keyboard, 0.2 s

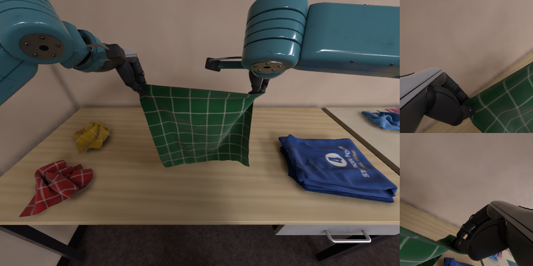R 153 170 380, 17 92 34, 42 -38 82, 0, tips 18 41 123, 23 56 126, 4 54 124. L -152 170 380, 19 94 27, -4 28 -96, 0, tips 14 -45 122, 17 -54 125, 4 -49 123. Base. Head 0 40. Camera 1343, 0 64 77, 100 0 0

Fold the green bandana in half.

R> d5 f14 s13 k2 e1 j1 L> a2 f14 s13 k2 e1
